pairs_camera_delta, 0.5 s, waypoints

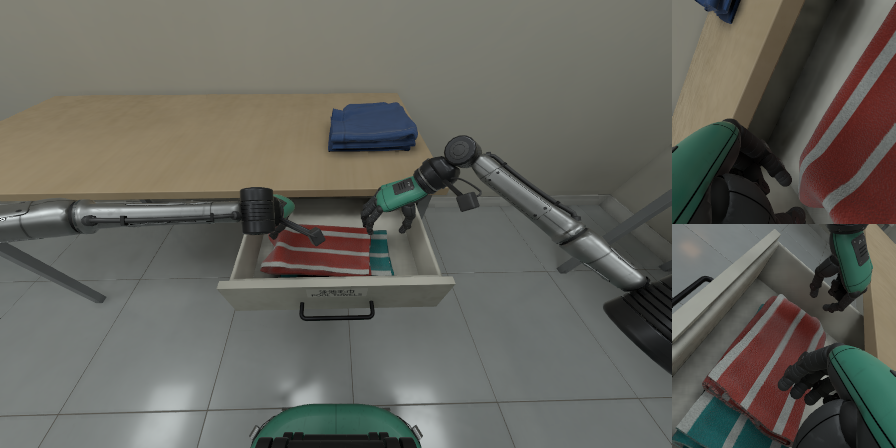R 121 12 536, -1 66 75, -100 -1 -1, 61, tips 15 9 124, 21 85 126, 4 85 125, -13 86 122, -27 88 109. L -147 14 565, -34 54 77, -26 74 -63, 10, tips 15 -29 124, 15 -65 125, 7 -44 74, -10 -40 66, -22 -39 60. Base. Head 0 35. Camera 1197, 0 -66 -75

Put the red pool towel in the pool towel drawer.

R: position x=+0 y=+0 z=+0 grip=+1 thumb thumb_x=+0 thumb_y=+0 thumb_z=+0 index index_x=+0 index_y=+0 index_z=+0 middle middle_x=+0 middle_y=+0 middle_z=+0 ring ring_x=+0 ring_y=+0 ring_z=+0 little little_x=+0 little_y=+0 little_z=+0 | L: position x=-10 y=+13 z=+17 rotation rx=+1.1 ry=-12.5 rz=-4.7 grip=-10 thumb thumb_x=+1 thumb_y=-6 thumb_z=-1 index index_x=+1 index_y=+5 index_z=-1 middle middle_x=+0 middle_y=+0 middle_z=+0 ring ring_x=+0 ring_y=+0 ring_z=+0 little little_x=+0 little_y=+0 little_z=+0 | base forward=+0 left=+0 turn_left=+0.0
